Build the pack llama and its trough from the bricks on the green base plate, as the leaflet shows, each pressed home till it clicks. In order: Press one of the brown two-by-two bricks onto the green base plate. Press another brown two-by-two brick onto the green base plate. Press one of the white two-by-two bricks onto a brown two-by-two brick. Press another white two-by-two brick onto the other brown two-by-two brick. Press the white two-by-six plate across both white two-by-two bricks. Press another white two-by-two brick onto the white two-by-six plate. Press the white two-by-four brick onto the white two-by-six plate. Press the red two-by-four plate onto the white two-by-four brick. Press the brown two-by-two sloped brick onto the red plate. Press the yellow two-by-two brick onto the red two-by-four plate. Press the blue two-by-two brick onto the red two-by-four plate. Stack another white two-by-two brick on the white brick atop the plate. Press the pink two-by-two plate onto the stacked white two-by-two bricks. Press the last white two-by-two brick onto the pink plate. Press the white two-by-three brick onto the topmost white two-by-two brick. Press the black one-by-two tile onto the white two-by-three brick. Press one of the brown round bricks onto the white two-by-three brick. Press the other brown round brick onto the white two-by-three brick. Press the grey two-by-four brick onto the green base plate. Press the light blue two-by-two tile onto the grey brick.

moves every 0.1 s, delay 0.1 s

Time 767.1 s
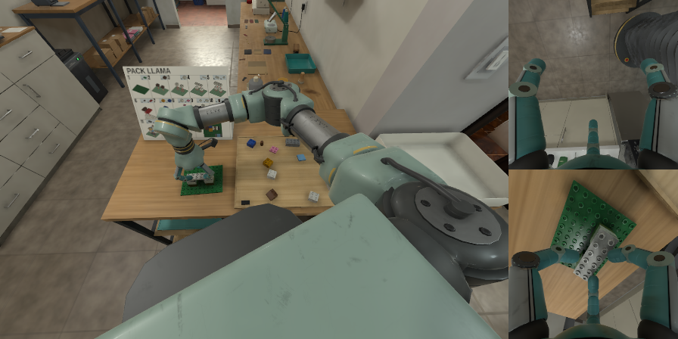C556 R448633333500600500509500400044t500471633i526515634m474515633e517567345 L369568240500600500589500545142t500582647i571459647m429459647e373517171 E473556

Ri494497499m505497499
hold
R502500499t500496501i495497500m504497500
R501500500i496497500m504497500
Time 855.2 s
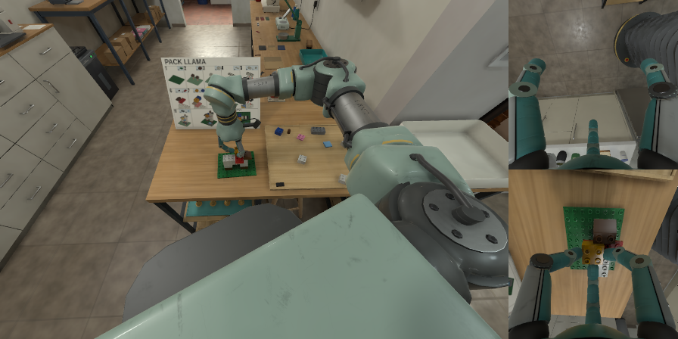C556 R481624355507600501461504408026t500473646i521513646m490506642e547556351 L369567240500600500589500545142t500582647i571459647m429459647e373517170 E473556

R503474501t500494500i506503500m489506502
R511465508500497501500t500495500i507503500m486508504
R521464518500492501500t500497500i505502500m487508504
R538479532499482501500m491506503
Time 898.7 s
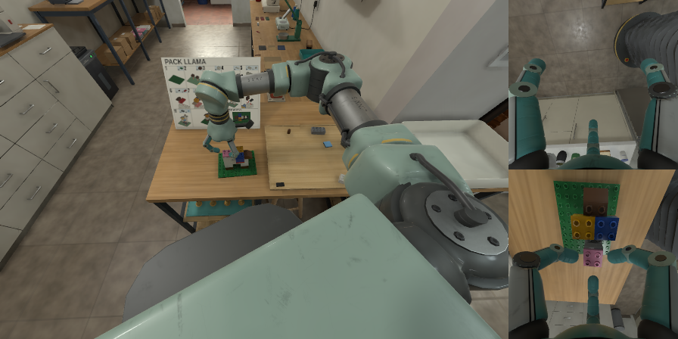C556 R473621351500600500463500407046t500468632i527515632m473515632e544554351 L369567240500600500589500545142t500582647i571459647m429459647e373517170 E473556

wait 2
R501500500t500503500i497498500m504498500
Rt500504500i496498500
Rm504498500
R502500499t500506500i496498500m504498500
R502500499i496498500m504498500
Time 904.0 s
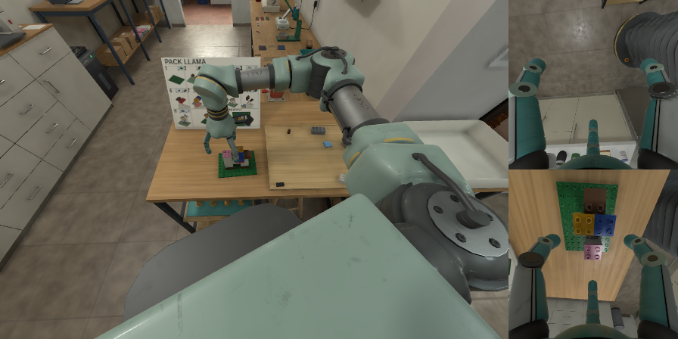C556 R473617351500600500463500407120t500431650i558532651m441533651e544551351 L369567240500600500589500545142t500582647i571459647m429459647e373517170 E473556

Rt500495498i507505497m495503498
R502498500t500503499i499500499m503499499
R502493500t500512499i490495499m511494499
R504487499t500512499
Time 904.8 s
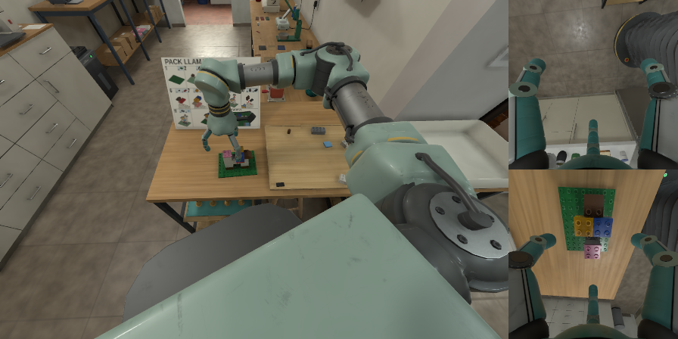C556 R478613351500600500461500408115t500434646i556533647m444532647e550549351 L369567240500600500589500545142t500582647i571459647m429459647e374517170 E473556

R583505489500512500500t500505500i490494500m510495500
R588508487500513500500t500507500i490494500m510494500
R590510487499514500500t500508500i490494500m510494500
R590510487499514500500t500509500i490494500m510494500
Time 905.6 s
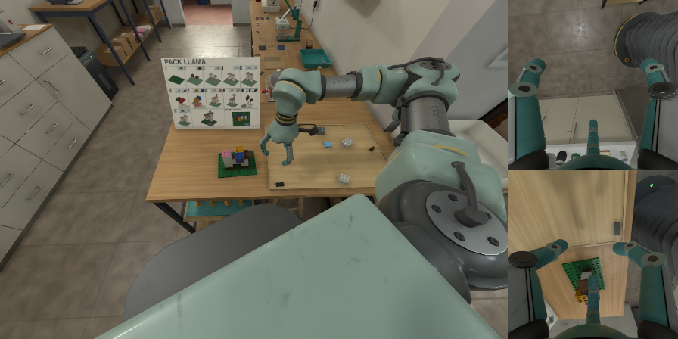C556 R528617344499600500438500421067t500452647i533519647m467519647e600552333 L369567240500600500589500545142t500582647i571459647m429459647e373517170 E473556

R590510486500514499500t500512500i497498500m503499500
R590510486500514500500t500502500i498499500m502499500
R590511487500514500500t500503499i493496498m507496498
R589512487500513500500t500503500i499500500m500499500
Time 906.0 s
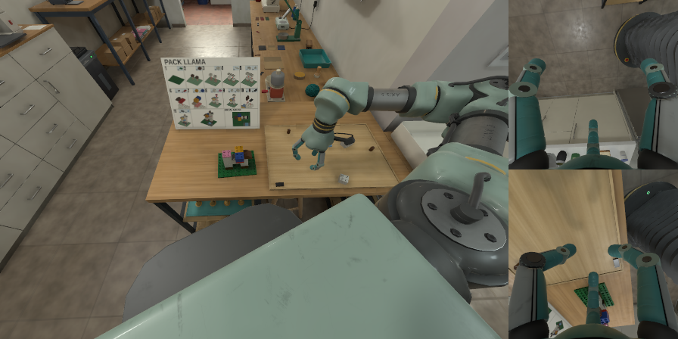C556 R554621341500600500427500431054t500462647i529517647m471517647e621551311 L369567241500600500589500545142t500582647i571459647m429459647e373517171 E473556

R584519487500512499500t500505500i496498499m504497499
R575527488500510499500t500509498i492495497m508495497e527495442 Le500498501
R554532491t500501500i501500500m499501500
R533532494t500500501i504502501m496503501
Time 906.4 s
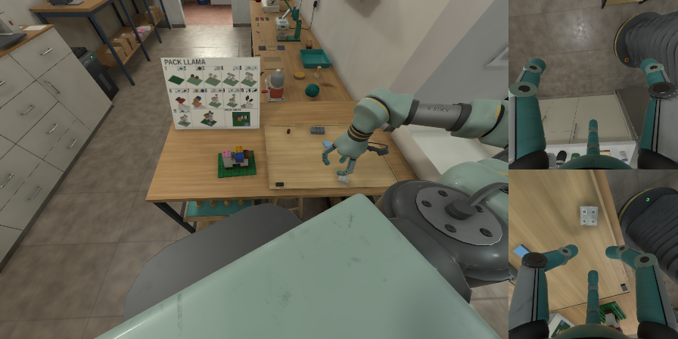C556 R579627338500600500420500441039t500469645i522513645m478513645e631549292 L368567241500600500589500545142t500582647i571459647m429459647e372517171 E473556

R515523497i507504502
hold
R502505499
hold
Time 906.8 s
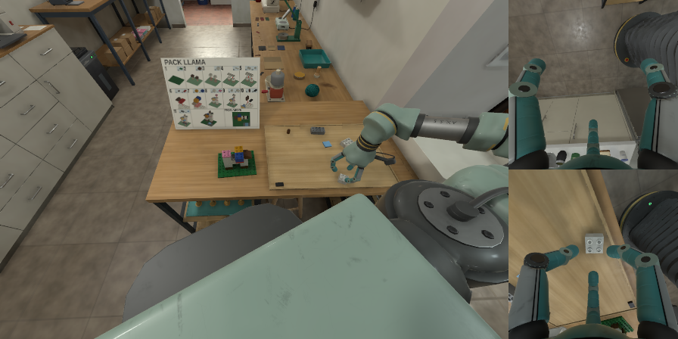C556 R584634337500600500419500442049t500467647i528516646m472516646e631549291 L368567241500600500589500545142t500582647i571459647m429459647e372517171 E473556

hold
R500499499
hold
hold
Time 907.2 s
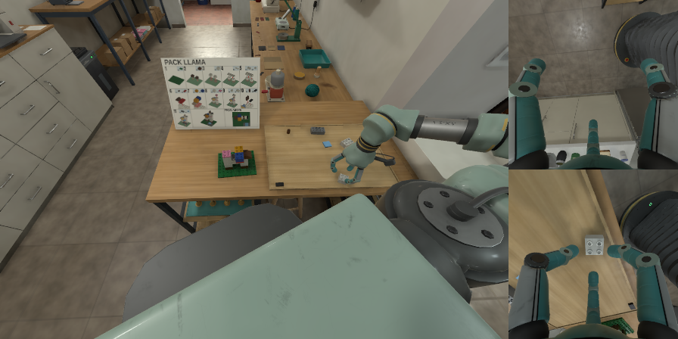C556 R584635337500600500419500442050t500467647i528516646m472516646e631549291 L368567241500600500589500545142t500582647i571459647m429459647e372517171 E473556

hold
hold
R499499499
hold
R499499499
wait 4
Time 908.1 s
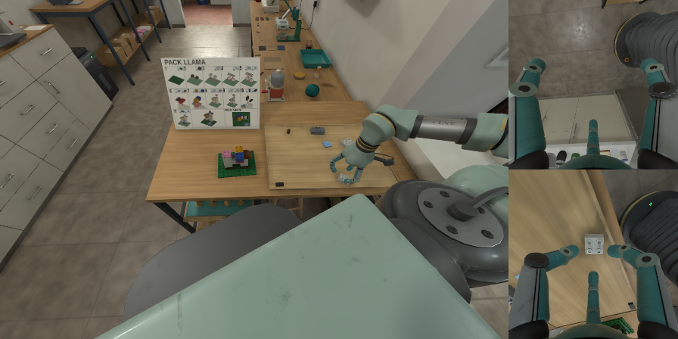C556 R584635337500600500419500442050t500467647i528516646m472516646e631549291 L368567241500600500589500545142t500582647i571459647m429459647e372517171 E473556

hold
R500504498
R499509497
R499514497
R500516498
R500514499
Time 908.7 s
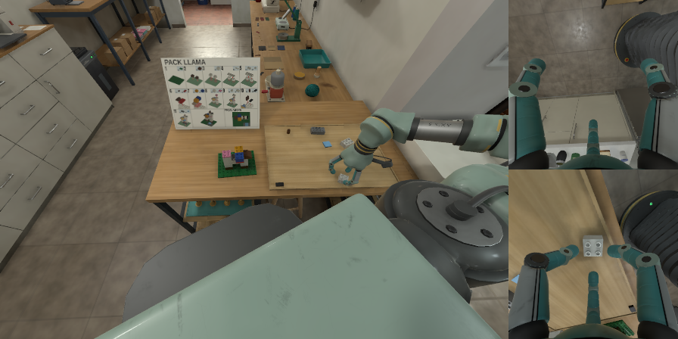C556 R584638336500600500419500442050t500467647i528516646m472516646e630550293 L368567241500600500589500545142t500582647i571459647m429459647e372517171 E473556

R501511499
hold
hold
R500501499
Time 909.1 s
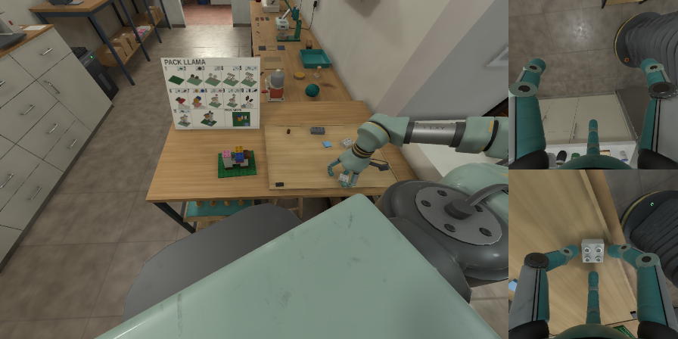C556 R584641336500600500419500442050t500467647i528516646m472516646e630550294 L368567241500600500589500545142t500582647i571459647m429459647e372517171 E473556

hold
hold
hold
Rt500505499i497498500m503498500
Rt500512499i490495500m509494500
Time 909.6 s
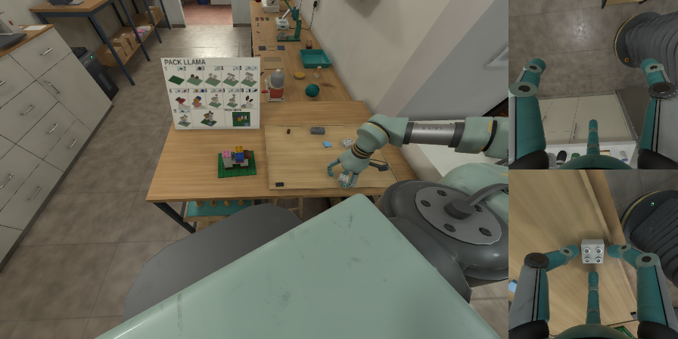C556 R584642336500600500419500442049t500467647i528516646m472516646e630550294 L368567241500600500589500545142t500582647i571459647m429459647e372517171 E473556

Rt500506498i494497498m506496498
Rt500502500i498499500m502499500
Rt500501500i499498500m501500500
Rt500509498i490493497m510494497
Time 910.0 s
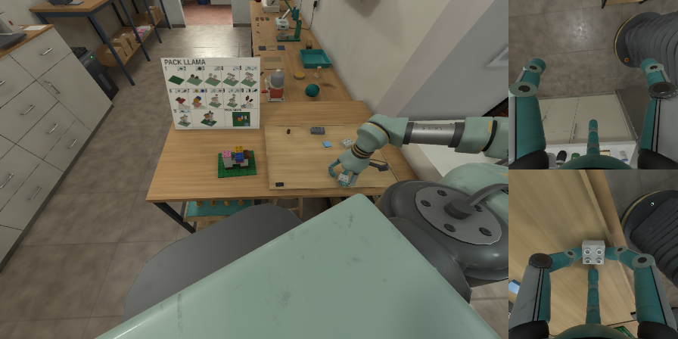C556 R584642336500600500419500442037t500473646i523514646m478513646e630550294 L368567241500600500589500545142t500582647i571459647m429459647e372517171 E473556

Rt500517494i480488491m520489491
Rt500519491i476486486m523487487
R500497499i480484487m515491491
R500493499t500518492i482481488m510495495
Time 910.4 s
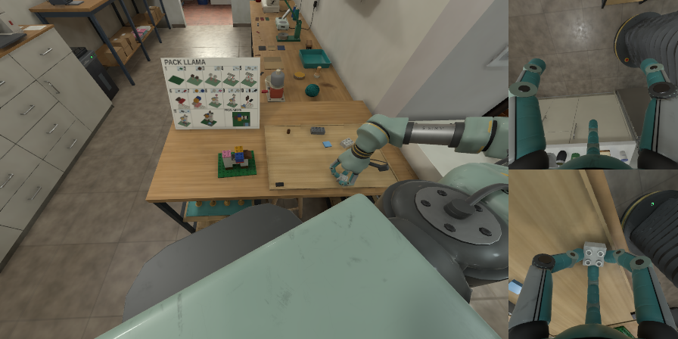C556 R584642336500600500419500442022t500478645i517515645m490505641e630550294 L368567241500600500589500545142t500582647i571459647m429459647e372517171 E473556

R498486500t500512496i490484494m503499500
R487478501500498500500t500511496
R472472503500496500500i491484494
R450471506500493500500t500511496i491485494m502500499
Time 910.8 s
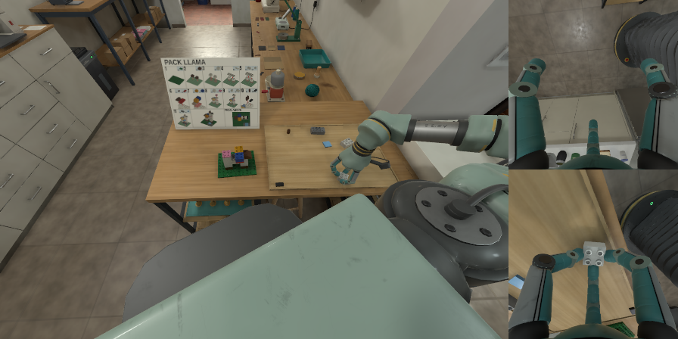C556 R582638336500600500419500442023t500477646i518514646m490506642e630550294 L368567241500600500589500545142t500582647i571459647m429459647e372517171 E473556

R431473508500491500500t500510497i492485495m501500500
R418475510500489500500t500509496i493486495m499501500
R412476511500488500500t500509497i494487496m498502501
R411476511500487500500e443503575
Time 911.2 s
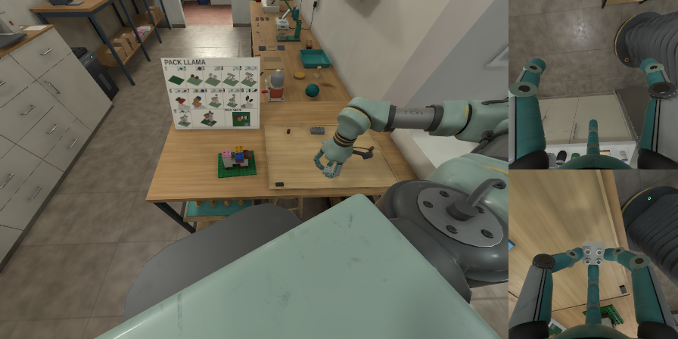C556 R559629340500600500426500433025t500476647i520513646m489507642e621552311 L368567241500600500589500545142t500582647i571459647m429459647e372517171 E473556

R410476510500487500500t500509497i494489496m499500500
R410475510500487500500m500499500
R410475509500488500500
R410475510500488501500
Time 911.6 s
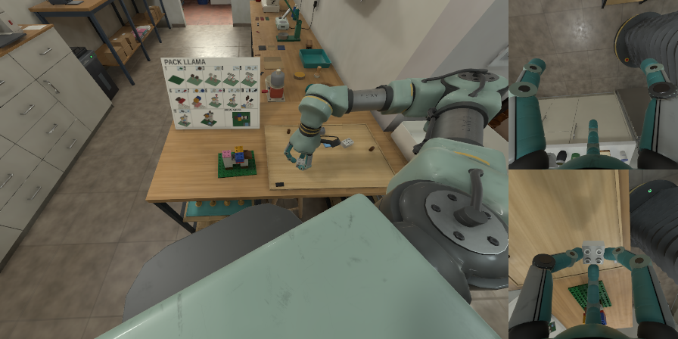C556 R532622343501600500435500424025t500476647i521513647m488507643e601552332 L369567241500600500589500545142t500582647i571459647m429459647e373517171 E473556

R410476510500487501500
R410476510500487501500
R410476510500487501500e411486533
R410476510500487501500
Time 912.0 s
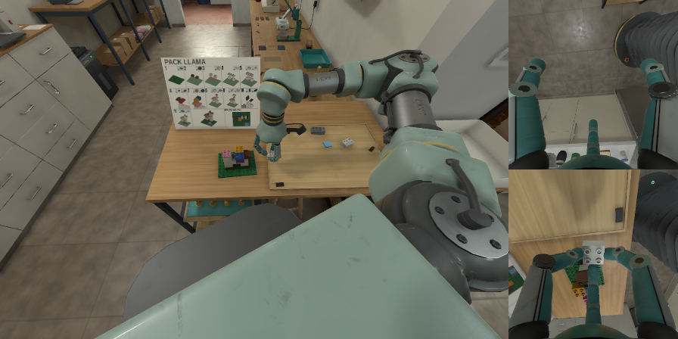C556 R505615346500600500446500416025t500476647i521513647m489507643e575549346 L369567241500600500589500545142t500582647i571459647m429459647e373517170 E473556

R410478510500488501500
R412486510501489501500
R419496509501491501500
R440510506501493501500t500510496i492489495m501499499
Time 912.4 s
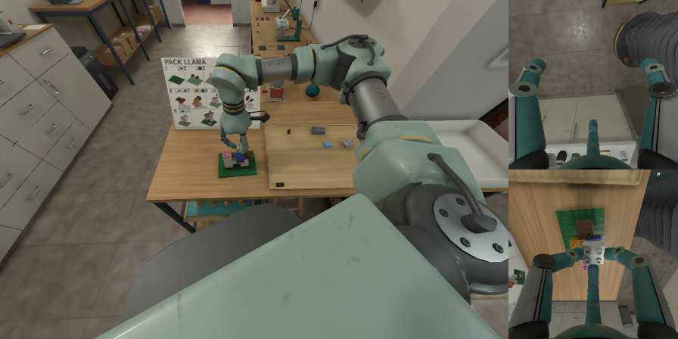C556 R479611350500600500456500410025t500476647i521513647m489506643e549546351 L369567240500600500589500545142t500582647i571459647m429459647e373517170 E473556

R464520503
R485519501
Ri492488495
Rt500510496i491488495m501500500
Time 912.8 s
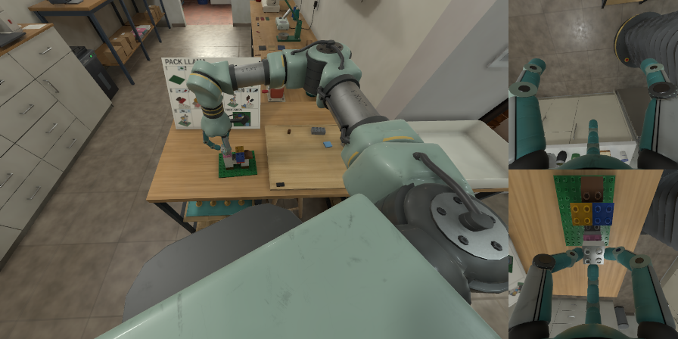C556 R470616351500600500460500409024t500476647i521513647m489506642e541548351 L369567240500600500589500545142t500582647i571459647m429459647e374517170 E473556

Ri491487494
R501500499t500511496
hold
Rt500510496
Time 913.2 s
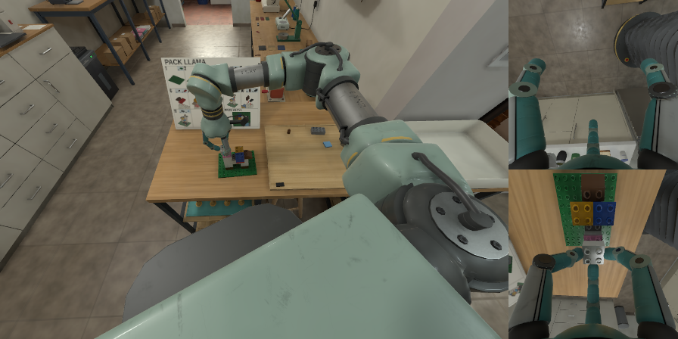C556 R469616351500600500460500409024t500476647i521513647m490506642e540549351 L369567240500600500589500545142t500582647i571459647m429459647e373517170 E473556

hold
R503499500
R504499500i492488495
hold
hold
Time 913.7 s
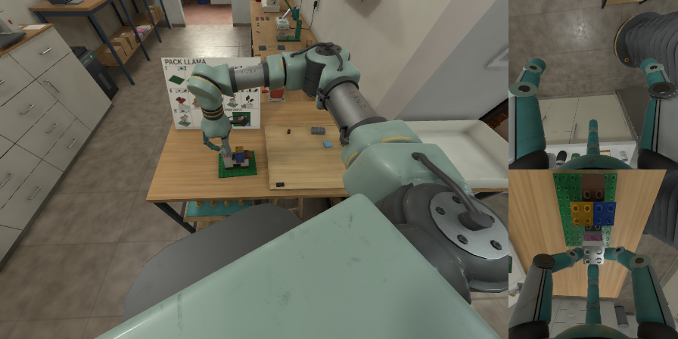C556 R470617351500600500460500409024t500476647i521513647m490506642e540549351 L369567240500600500589500545142t500582647i571459647m429459647e373517170 E473556

hold
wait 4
R502501499500500498500
R502504500500500497500
R502505500
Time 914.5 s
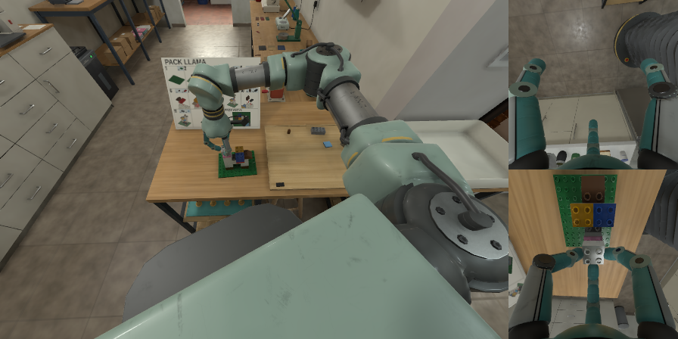C556 R470617351500600500460500409024t500476647i521513647m490506642e540549351 L369567240500600500589500545142t500582647i571459647m429459647e373517170 E473556

R502504500
R502503499
R502502499
R501502499
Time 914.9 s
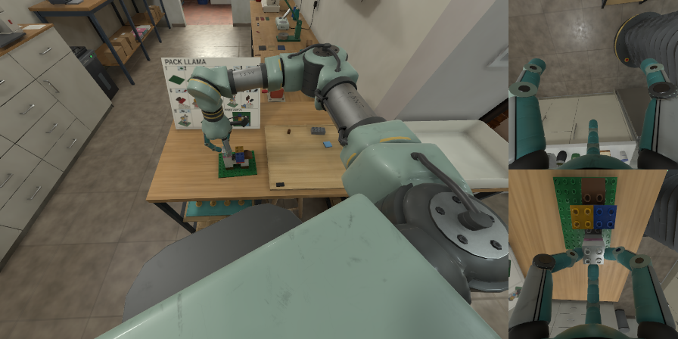C556 R470618351502600500460501409024t500476647i521513647m490506642e539550351 L369567240500600500589500545142t500582647i571459647m429459647e373517170 E473556

hold
R501501499
hold
hold
